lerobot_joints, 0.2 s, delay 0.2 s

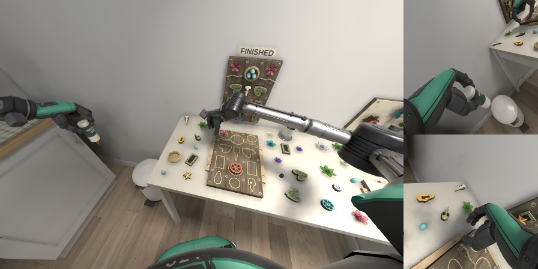R joints 64 52 -71 104 46 -62 48, 545 -172 58, -1 1 -100, 99 14 -1, 32, tips 15 23 124, 24 70 125, 6 70 125, -10 40 66, -21 39 60. L joints 55 67 -47 86 99 -54 -34, 570 333 145, 14 -11 -98, -75 64 -18, 28, tips 15 -25 124, 23 -68 125, 6 -69 125, -10 -43 56, -22 -42 51. Torso joints 300. Base. Head -12 42. Camera 112 -17 497, 68 -15 -72, -21 -98 1
{"right_j1.pos": 63.8, "right_j2.pos": 51.7, "right_j3.pos": -70.8, "right_j4.pos": 103.7, "right_j5.pos": 45.7, "right_j6.pos": -62.4, "right_j7.pos": 47.7, "right_grip.pos": 33, "right_thumb_x.pos": 14.8, "right_thumb_y.pos": 23.3, "right_thumb_z.pos": 124.3, "right_index_x.pos": 23.7, "right_index_y.pos": 70.3, "right_index_z.pos": 125.4, "right_middle_x.pos": 6.2, "right_middle_y.pos": 70.1, "right_middle_z.pos": 125.3, "right_ring_x.pos": -9.6, "right_ring_y.pos": 40.1, "right_ring_z.pos": 65.8, "right_little_x.pos": -21.4, "right_little_y.pos": 39.1, "right_little_z.pos": 59.6, "left_j1.pos": 55.3, "left_j2.pos": 66.5, "left_j3.pos": -46.6, "left_j4.pos": 86.3, "left_j5.pos": 99.1, "left_j6.pos": -54.2, "left_j7.pos": -33.8, "left_grip.pos": 29, "left_thumb_x.pos": 15.1, "left_thumb_y.pos": -25.0, "left_thumb_z.pos": 124.2, "left_index_x.pos": 23.3, "left_index_y.pos": -67.9, "left_index_z.pos": 124.8, "left_middle_x.pos": 6.3, "left_middle_y.pos": -68.5, "left_middle_z.pos": 125.2, "left_ring_x.pos": -9.9, "left_ring_y.pos": -42.9, "left_ring_z.pos": 55.5, "left_little_x.pos": -21.7, "left_little_y.pos": -41.7, "left_little_z.pos": 51.0, "t1.pos": 300.1, "forward.pos": 0.0, "left.pos": 0.0, "turn_left.pos": 0.0, "pan.pos": -12.0, "tilt.pos": 42.1}

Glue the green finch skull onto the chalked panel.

{"right_j1.pos": 64.1, "right_j2.pos": 43.9, "right_j3.pos": -71.3, "right_j4.pos": 102.9, "right_j5.pos": 35.8, "right_j6.pos": -76.3, "right_j7.pos": 67.7, "right_grip.pos": 33, "right_thumb_x.pos": 15.1, "right_thumb_y.pos": 23.6, "right_thumb_z.pos": 123.5, "right_index_x.pos": 23.7, "right_index_y.pos": 69.4, "right_index_z.pos": 125.4, "right_middle_x.pos": 6.2, "right_middle_y.pos": 69.4, "right_middle_z.pos": 125.3, "right_ring_x.pos": -9.6, "right_ring_y.pos": 40.1, "right_ring_z.pos": 65.8, "right_little_x.pos": -21.3, "right_little_y.pos": 39.1, "right_little_z.pos": 59.7, "left_j1.pos": 55.3, "left_j2.pos": 66.6, "left_j3.pos": -46.5, "left_j4.pos": 86.4, "left_j5.pos": 99.1, "left_j6.pos": -54.2, "left_j7.pos": -33.7, "left_grip.pos": 14, "left_thumb_x.pos": 16.1, "left_thumb_y.pos": -34.1, "left_thumb_z.pos": 122.1, "left_index_x.pos": 22.4, "left_index_y.pos": -62.8, "left_index_z.pos": 123.5, "left_middle_x.pos": 6.3, "left_middle_y.pos": -65.3, "left_middle_z.pos": 124.2, "left_ring_x.pos": -10.0, "left_ring_y.pos": -43.2, "left_ring_z.pos": 55.1, "left_little_x.pos": -21.1, "left_little_y.pos": -40.8, "left_little_z.pos": 51.8, "t1.pos": 299.9, "forward.pos": 0.1, "left.pos": 0.1, "turn_left.pos": 0.0, "pan.pos": -12.0, "tilt.pos": 42.0}
